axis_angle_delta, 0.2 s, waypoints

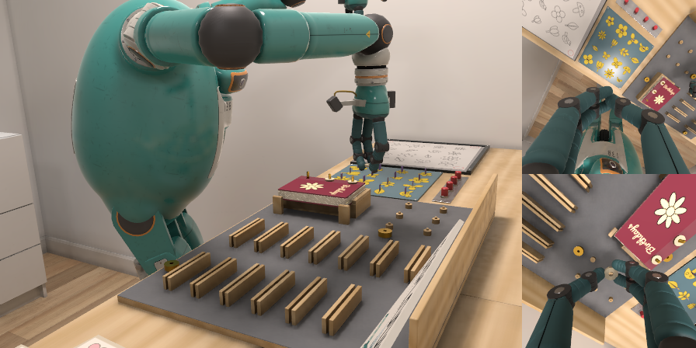R 427 -355 132, 0 -1 -100, -23 97 -1, 9, tips 0 -13 145, 12 12 147, -12 13 147. L 468 -18 336, 0 0 -100, -1 -100 0, 0, tips 0 4 142, 12 -3 146, -12 -3 146. Base. Camera 208 -1293 375, 1 97 -26, 100 -2 -5

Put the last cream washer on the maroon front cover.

right position: -2.9 4.4 0.1; rotation: 0.49 0.87 -0.11 0.3; gripper: 0.0; thumb: 0.0 0.7 -0.3; index: 0.0 -0.5 -0.2; middle: 0.0 -0.6 -0.2
left position: 0.0 0.0 0.0; thumb: 0.0 0.4 0.1; index: 0.0 -0.2 0.1; middle: 0.0 -0.2 0.0
